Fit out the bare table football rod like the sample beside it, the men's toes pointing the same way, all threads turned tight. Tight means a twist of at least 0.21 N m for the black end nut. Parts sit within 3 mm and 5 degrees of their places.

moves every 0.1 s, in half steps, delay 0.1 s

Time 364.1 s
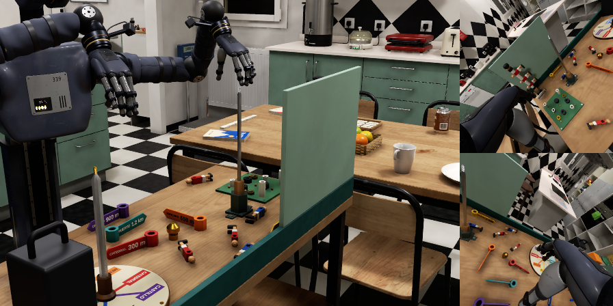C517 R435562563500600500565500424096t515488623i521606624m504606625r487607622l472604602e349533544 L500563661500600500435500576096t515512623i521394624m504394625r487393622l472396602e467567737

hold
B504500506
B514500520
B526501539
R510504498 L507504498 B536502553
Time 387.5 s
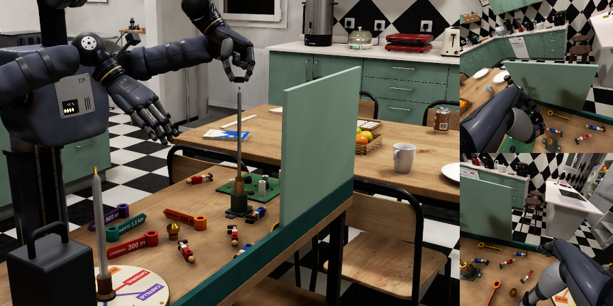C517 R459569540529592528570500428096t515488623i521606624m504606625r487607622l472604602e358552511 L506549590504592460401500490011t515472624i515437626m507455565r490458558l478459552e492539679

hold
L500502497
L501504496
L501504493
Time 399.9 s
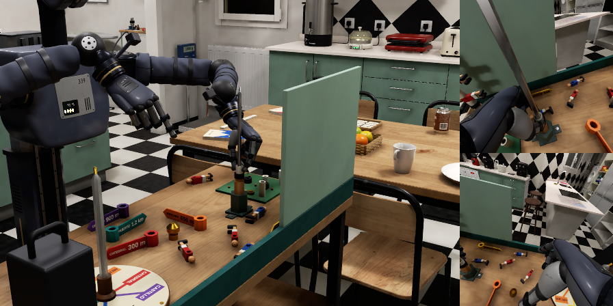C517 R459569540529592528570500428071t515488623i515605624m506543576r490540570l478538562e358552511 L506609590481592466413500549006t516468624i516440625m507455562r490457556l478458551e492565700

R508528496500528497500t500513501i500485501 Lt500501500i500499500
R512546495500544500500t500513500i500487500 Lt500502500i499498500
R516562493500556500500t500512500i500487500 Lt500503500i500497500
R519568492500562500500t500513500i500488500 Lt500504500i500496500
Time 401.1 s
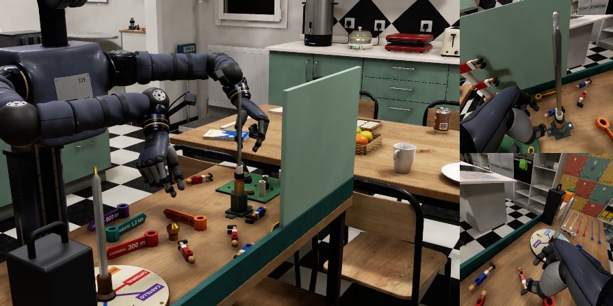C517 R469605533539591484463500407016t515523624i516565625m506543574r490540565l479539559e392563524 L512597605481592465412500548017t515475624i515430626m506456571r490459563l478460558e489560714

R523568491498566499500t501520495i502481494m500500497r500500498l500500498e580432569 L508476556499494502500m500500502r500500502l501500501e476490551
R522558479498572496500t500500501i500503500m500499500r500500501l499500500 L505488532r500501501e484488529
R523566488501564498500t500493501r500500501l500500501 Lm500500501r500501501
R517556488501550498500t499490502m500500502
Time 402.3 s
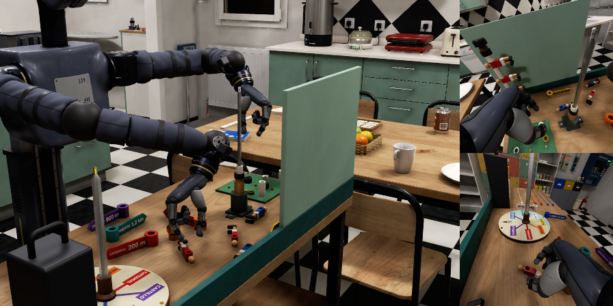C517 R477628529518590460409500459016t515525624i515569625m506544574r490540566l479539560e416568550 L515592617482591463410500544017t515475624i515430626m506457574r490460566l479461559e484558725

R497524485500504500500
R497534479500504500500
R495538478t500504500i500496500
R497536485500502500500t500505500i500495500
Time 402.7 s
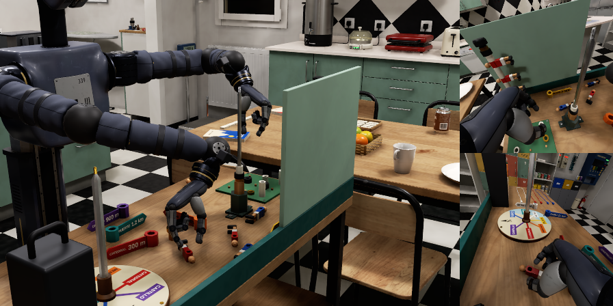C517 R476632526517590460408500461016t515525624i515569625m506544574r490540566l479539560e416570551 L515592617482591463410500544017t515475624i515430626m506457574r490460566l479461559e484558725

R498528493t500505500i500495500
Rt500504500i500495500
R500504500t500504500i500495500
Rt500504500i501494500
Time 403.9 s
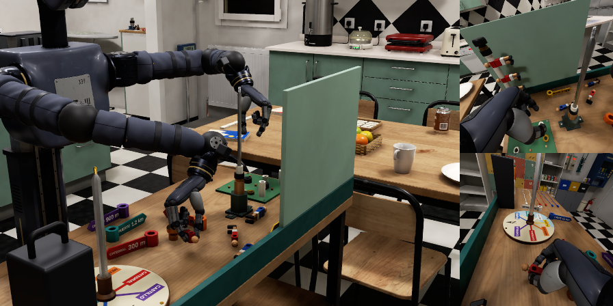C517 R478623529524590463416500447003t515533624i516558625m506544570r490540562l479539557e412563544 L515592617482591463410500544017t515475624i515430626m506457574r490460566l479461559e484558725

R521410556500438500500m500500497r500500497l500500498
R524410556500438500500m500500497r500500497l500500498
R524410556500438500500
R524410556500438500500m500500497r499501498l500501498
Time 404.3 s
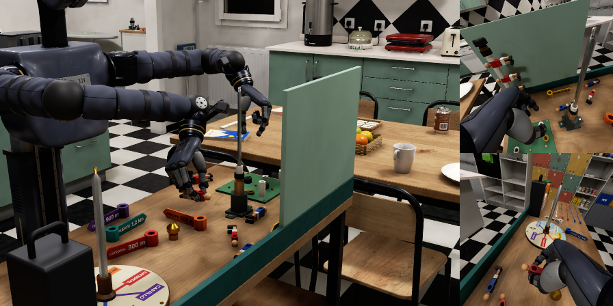C517 R483603541538590477448500414003t515533624i516558625m507544567r491540559l479540554e408548539 L515592617482591463410500544017t515475624i515430626m506457574r490460566l479461559e484558725

R524410556500438500500
R527410556502438501500
R525410554502438501500t502511497m500501498r500501499l500501499
R527410556500438500500
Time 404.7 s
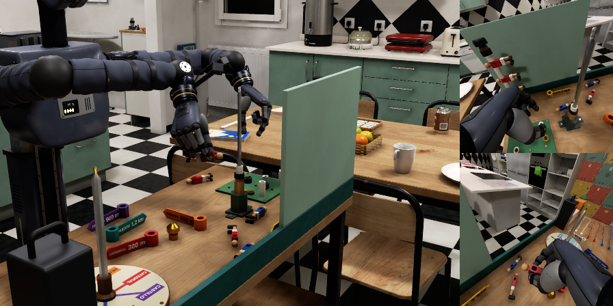C517 R488586553543590494486500401003t515533624i516558625m507544564r490541557l478541552e404539537 L515592617482591463410500544017t515475624i515430626m506457574r490460566l479461559e484558725

R527410556501438498500
R528414557501438498500r500501499
R530416558500436500500
R531416560500436500500
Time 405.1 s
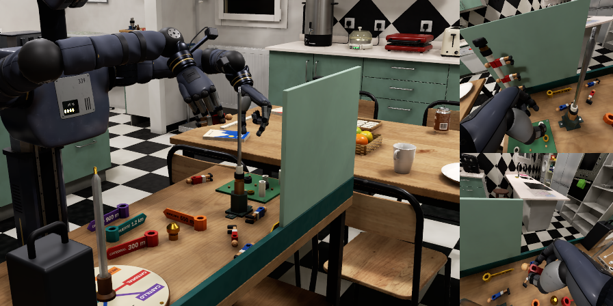C517 R495565567540590517538500407003t516533624i516558625m507545563r490542556l478542552e400530537 L515592617482591463410500544017t515475624i515430626m506457574r490460566l479461559e484558725

R533418564500436500500
R533424564500438500500
R529448555501450498500
R524476546501466498500
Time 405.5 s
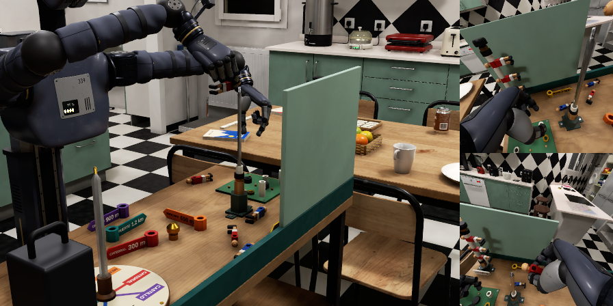C517 R501549580530590531572500430003t516533624i516558625m507545563r490542556l478542551e402528540 L515592617482591463410500544017t515475624i515430626m506457574r490460566l479461559e484558725

R518506538500482500500
R513520529
R507518516501498498500
hold
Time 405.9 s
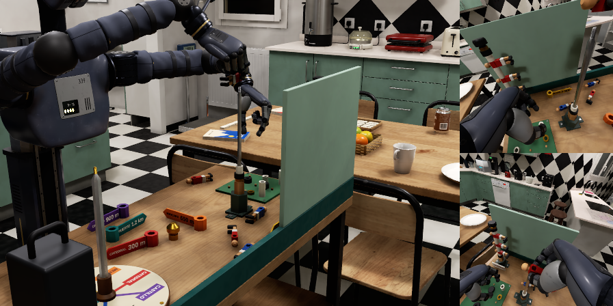C517 R505549589524590536582500443003t516533624i516558625m507545563r490542556l478542551e406529545 L515592617482591463410500544017t515475624i515430626m506457574r490460566l479461559e484558725

hold
hold
hold
hold
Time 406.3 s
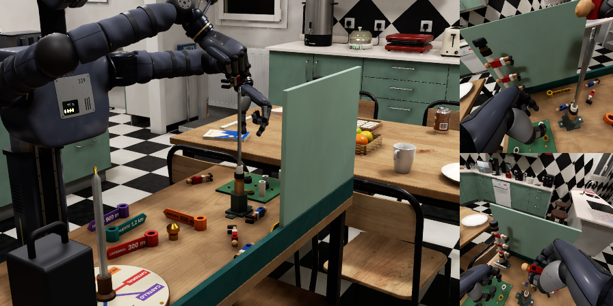C517 R505549589525590537583500444003t516533624i516558625m507545563r490542556l478542551e406530544 L515592617482591463410500544017t515475624i515430626m506457574r490460566l479461559e484558725

R498504499499500504500
R497508497498500509500
R498516499
R500524500
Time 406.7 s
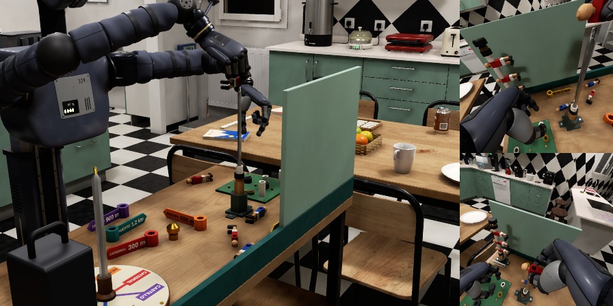C517 R505551589521591536583503444003t516533624i516558625m507545563r490542556l478542551e407530545 L515592617482591463410500544017t515475624i515430626m506457574r490460566l479461559e484558725

R500528500
R500530500
R498534499
R498542499
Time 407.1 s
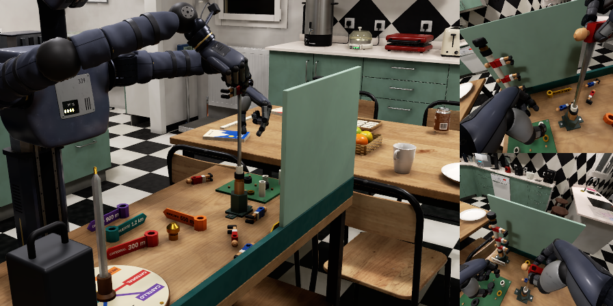C517 R505557589521591536582503444003t516533624i516558625m507545563r490542556l478542551e407532544 L515592617482591463410500544017t515475624i515430626m506457574r490460566l479461559e484558725

R500562500
R500584500
R500596500
R500600500
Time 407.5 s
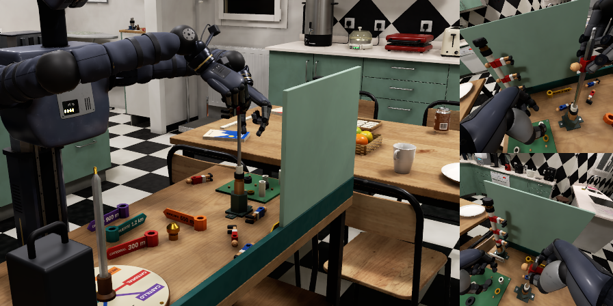C517 R505575589521591536583503444003t516533624i516558625m507545563r490542556l478542551e407541540 L515592617482591463410500544017t515475624i515430626m506457574r490460566l479461559e484558725

R500600500
R498598499
R498590499
R499578502
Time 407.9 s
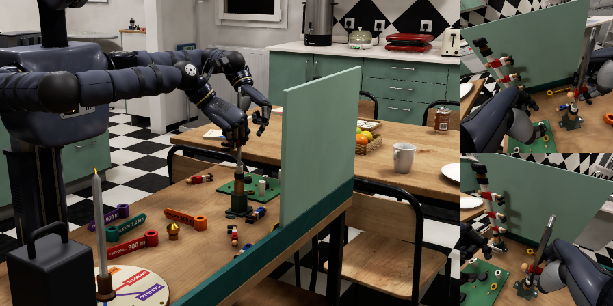C517 R505593589521591536583503444003t516533624i516558625m507545563r490542556l478542551e408549539 L515592617482591463410500544017t515475624i515430626m506457574r490460566l479461559e484558725

R499558502
R500536500
R500516500
hold
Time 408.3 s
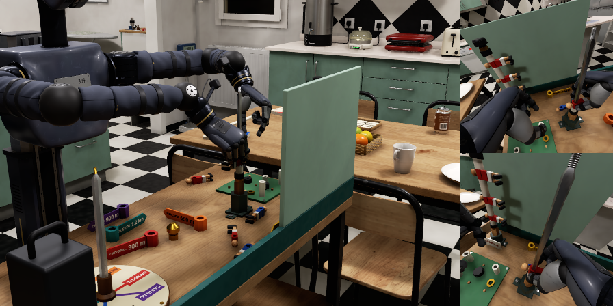C517 R505604589521591536583503444003t516533624i516558625m507545563r490542556l478542551e408556538 L515592617482591463410500544017t515475624i515430626m506457574r490460566l479461559e484558725

hold
hold
R500500500t501506498i501495498 L502518501500490500500
Rt500501500i500499500 L506538502500478500500
Rt500498500i500501500 L507566504500466500500
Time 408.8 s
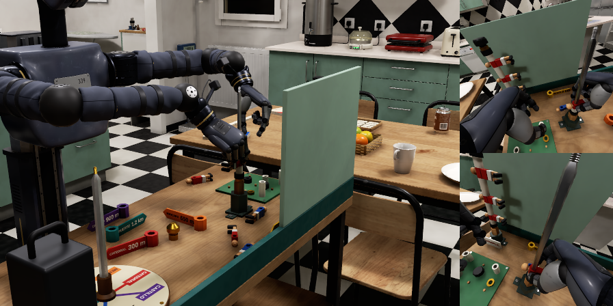C517 R505605589521591536583503444004t516533624i516559625m507545563r490542556l478542551e408556539 L515595617484591462408500539017t515475624i515430626m506457574r490460566l479461559e484559724

Rt500497500i500502500 L509584505503454500500
Rt500496500i499503500 L507594504503450500500
R497496497t500496500i499505500m500500502r500499502l500499501 L510590503501450498500
R490484487i499505500m500498506r500497503l500498504 L509572502500460500500e514526465
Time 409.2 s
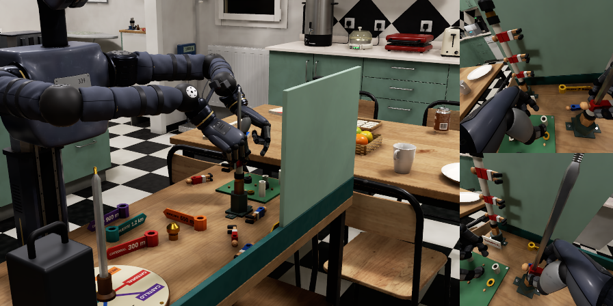C517 R505605589521591536583503444009t515529624i516562625m507545563r490542556l478542551e408556538 L518613618497592460400499507017t515475624i515430626m506457574r490460566l479461559e486566719

R480468473500502500500t500497500i500504500m500499504r500499506l500499503 L504550501500472500500e510518472
R466456454t500497500i500504500m500499506r500500504l501498503 L502524501501484498500e506508487
R451450436500502500500m500500505r500500503l501499504
R436462427500506500500m500500505r500500502
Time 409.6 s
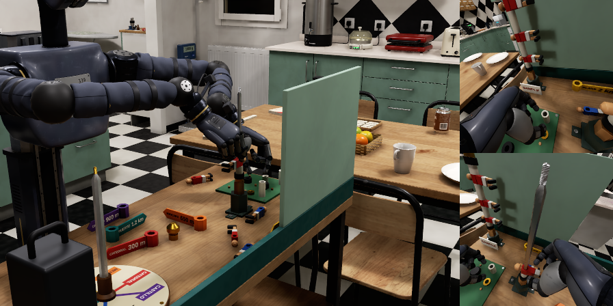C517 R500597581522591535582503443015t515526624i515568625m507543570r490540562l478539556e400551531 L519622619504592461401500489017t515475624i515430626m506457574r490460566l479461559e488568715

R426480423498508499500r500500502l500501503
R422492422497510500500m499500502r500500502l500500502
R420496421497512500500r500500502
R420496421500512500500m500500501r500500502
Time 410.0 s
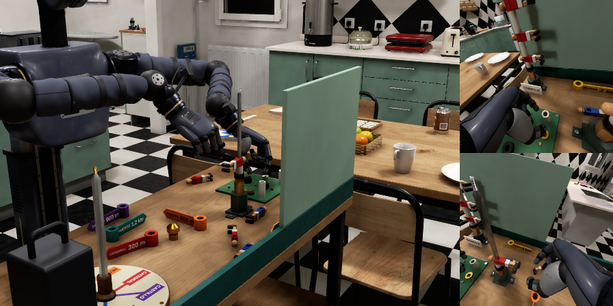C517 R484593565525591533578501437016t515525624i515569625m506543574r490540564l478539559e382550519 L519622619504592461401500489017t515475624i515430626m506457574r490460566l479461559e488568715

R420496421500510500500
R420494421497510500500
R425496425497510500500
R439496439500508500500 L500500500
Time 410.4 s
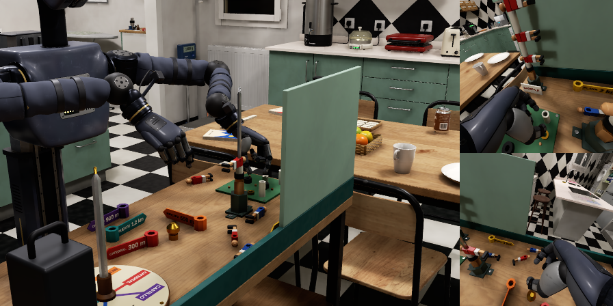C517 R469592550528591530573500432016t515525624i515569625m506543574r490540566l478539560e366551513 L519622619504592461401500489017t515475624i515430626m506457574r490460566l479461559e488568715

R456498456500506500500
R478500477
hold
hold
